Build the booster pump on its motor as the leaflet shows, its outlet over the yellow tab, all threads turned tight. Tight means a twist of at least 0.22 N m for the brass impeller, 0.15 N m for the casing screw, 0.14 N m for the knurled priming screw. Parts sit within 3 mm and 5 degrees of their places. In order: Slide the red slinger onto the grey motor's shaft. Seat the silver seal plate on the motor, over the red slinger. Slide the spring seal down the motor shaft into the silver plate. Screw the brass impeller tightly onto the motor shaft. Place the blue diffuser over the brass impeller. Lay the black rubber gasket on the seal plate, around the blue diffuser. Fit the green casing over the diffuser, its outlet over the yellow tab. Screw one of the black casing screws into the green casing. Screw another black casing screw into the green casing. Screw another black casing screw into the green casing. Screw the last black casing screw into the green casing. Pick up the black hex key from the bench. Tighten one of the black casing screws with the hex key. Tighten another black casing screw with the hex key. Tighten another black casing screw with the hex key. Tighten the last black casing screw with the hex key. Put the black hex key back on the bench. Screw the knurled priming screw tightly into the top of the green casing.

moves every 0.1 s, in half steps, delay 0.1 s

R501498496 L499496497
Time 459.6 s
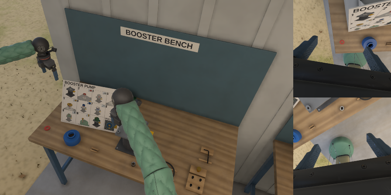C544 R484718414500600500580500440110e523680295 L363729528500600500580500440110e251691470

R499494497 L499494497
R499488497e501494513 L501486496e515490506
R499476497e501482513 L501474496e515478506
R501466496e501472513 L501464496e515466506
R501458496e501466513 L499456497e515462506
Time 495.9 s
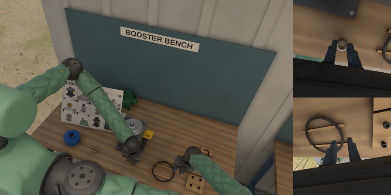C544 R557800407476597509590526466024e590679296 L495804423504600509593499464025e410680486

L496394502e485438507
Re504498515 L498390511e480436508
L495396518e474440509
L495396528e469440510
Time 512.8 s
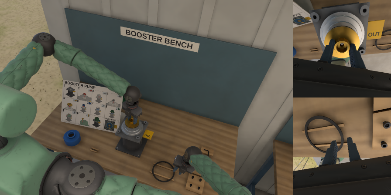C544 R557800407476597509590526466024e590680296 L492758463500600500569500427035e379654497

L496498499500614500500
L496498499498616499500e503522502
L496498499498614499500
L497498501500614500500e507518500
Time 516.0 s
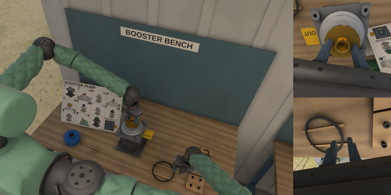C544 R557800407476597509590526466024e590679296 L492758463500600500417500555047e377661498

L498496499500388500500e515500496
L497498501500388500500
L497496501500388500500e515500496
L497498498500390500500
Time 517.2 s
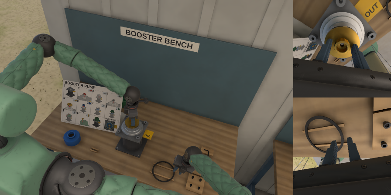C544 R557800407476597509590526466024e590679296 L492758463500600500525500403047e379656497

L498496499500388500500e512496496
L498496499500388500500
L497496501500388500500e512498496
L496498499500388500500e513492495
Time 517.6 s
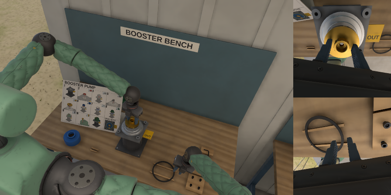C544 R557800407476597509590526466024e590679296 L492758463500600500587500452047e380653497

L497496498500388500500
L497496498500390500500e512498496
L498496499500396500500e512498496
L498496499500436500500
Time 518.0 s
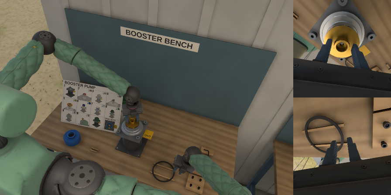C544 R557800407476597509590526466024e590679296 L492758463500600500595500531047e381650496

L497498498501472498500
hold
L497496501500500500460
L497496501500502500460
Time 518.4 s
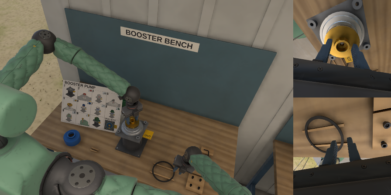C544 R557800407476597509590526466024e590679296 L492758463500600500582500557047e381649496

L498498499500502500460
hold
L498498499500500500490
L498498499500500500490
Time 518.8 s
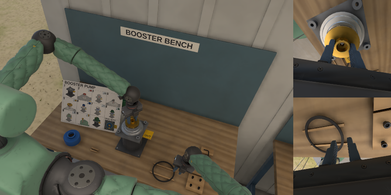C544 R557800407476597509590526466024e590679296 L492758463500600500583500556035e381649496

L498498499500506500490
L498498499500544500500e507512500
L498498499500586500500
L498498499500608500500e502524504
L498498499498612499500
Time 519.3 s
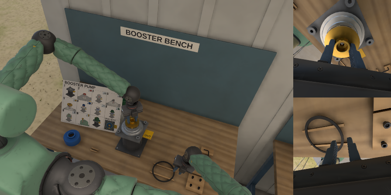C544 R557800407476597509590526466024e590679296 L492758463500600500596500529035e381650496

L498498499498614499500e506522502
L498498499500612500500
L498498499501612498500e503522502
L498498499501610498500
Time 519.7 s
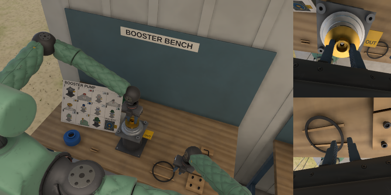C544 R557800407476597509590526466024e590679296 L492758463500600500587500451035e380653497

L498498499500612500500e503522502
L498498499498610499500e507516500
L498498499498612499500
L498498499500612500500e503522502
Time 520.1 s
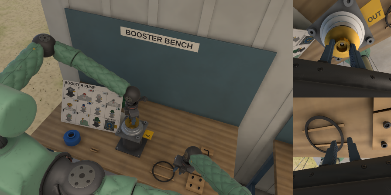C544 R557800407476597509590526466024e590679296 L492758463500600500525500403035e379655497

L498498499500610500500e507518500
L498498499498610499500
L498498499498612499500e507520500
L498498499500614500500
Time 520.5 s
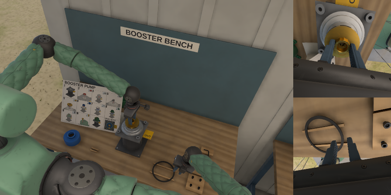C544 R557800407476597509590526466024e590680296 L492758463500600500448500414035e378658498

L498498499500610500500e507516500
L498498499500610500500
L498498499500610500500e504514501
L498498499498610499500
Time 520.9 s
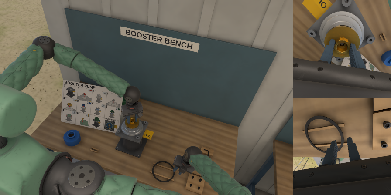C544 R557800407476597509590526466024e590679296 L492758463500600500402500480035e378659498

L498498499498610499500e511514498
L498498499500610500500
L498498499501612498500e511512498
L500498500501610498500
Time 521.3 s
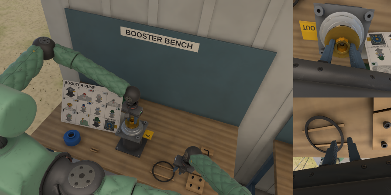C544 R557800407476597509590526466024e590680296 L492758463500600500418500557035e378661498

L500498500500608500500e504514501
L498498499498602499500
L498498499498566499500e508510498
L498498499498526499500
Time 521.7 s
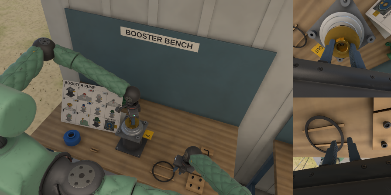C544 R557800407476597509590526466024e590679296 L492758463499600500481500598035e377662498

hold
hold
L498498499498500499512
hold
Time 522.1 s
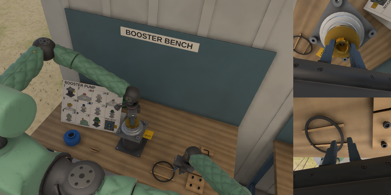C544 R557800407476597509590526466024e590680296 L492758463499600500493500600035e377661498

hold
L498496499501498498500
L497496498501492498500
L497496498500454500500
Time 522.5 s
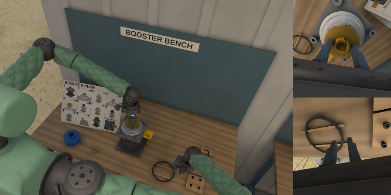C544 R557800407476597509590526466024e590680296 L492759463500600500493500600047e377662498

L497496498500414500500e511508498
L498498499500392500500e511504498
L498498499500388500500
L497498501500388500500e515502496
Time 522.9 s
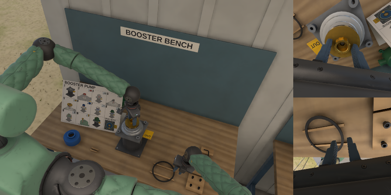C544 R557800407476597509590526466024e590679296 L492758463500600500445500584047e377661498

L496496499500388500500
L497496498500390500500e512498496
L497496498500386500500
L498496499500386500500e515500496
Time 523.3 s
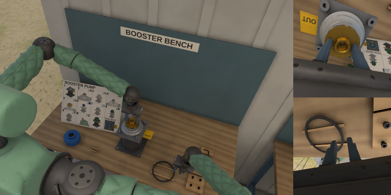C544 R557800407476597509590526466024e590679296 L492758463500600500402500519047e378660498

L497498498500390500500
L498498499500390500500e511504498
L498498499500390500500
L497496501500390500500e515500496
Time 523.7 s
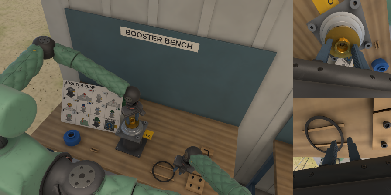C544 R557800407476597509590526466024e590679296 L492758463500600500419500441047e378659498

L497498498500388500500
L497496498500388500500e512498496
L497496498500390500500
L498496499500390500500e515498496
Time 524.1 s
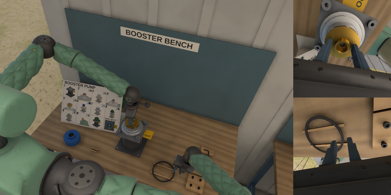C544 R557800407476597509590526466024e590679296 L492759463500600500486500401047e379657497

L498498499500388500500
L498496499500390500500e515500496
L497498498500386500500e512498496
L496496499500388500500e516494494
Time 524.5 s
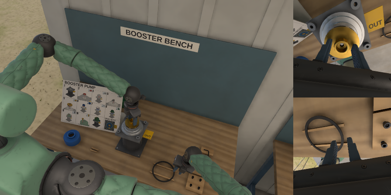C544 R557800407476597509590526466024e590679296 L492758463500600500561500421047e379655497

L497498498500388500500
L498496499500390500500e512498496
L497496501500388500500
L497496501500388500500e516494494
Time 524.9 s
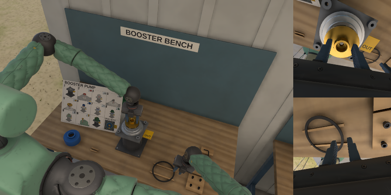C544 R557800407476597509590526466024e590679296 L492758463500600500599500489047e381653496

L497498498500396500500
L497496498501434498500
L497498498501476498500
hold
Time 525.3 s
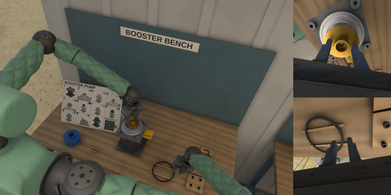C544 R557800407476597509590526466024e590679296 L492758463500600500584500555047e381650496

L498498499500500500460
L498496499500500500460
L497496498500500500461
hold
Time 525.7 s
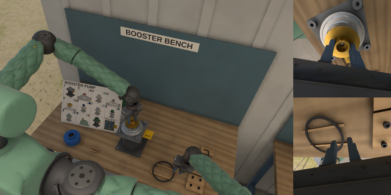C544 R557800407476597509590526466024e590679296 L492758463500600500583500556034e381650496

L498496499500508500500
L498496499500544500500e507512500
L498496499500586500500
L498496499500608500500e506520502
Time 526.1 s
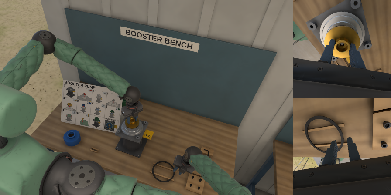C544 R557800407476597509590526466024e590679296 L492758463500600500589500546035e381650496

L498496499498612499500
L498496499498610499500e506522502
L498496499500614500500
L498496499501612498500e503522502
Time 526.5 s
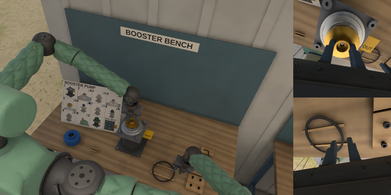C544 R557800407476597509590526466024e590679296 L492759463500600500595500470035e380653497

L498496499501610498500
L498496499500610500500e503520502
L498496499498610499500e507516500
L498496499498610499500
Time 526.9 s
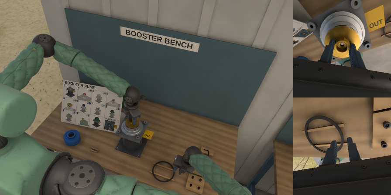C544 R557800407476597509590526466024e590679296 L492759463500600500543500410035e379656497

L498496499498612499500e507520500
L498496499498612499500
L498496499498612499500e507518500
L498496499498612499500
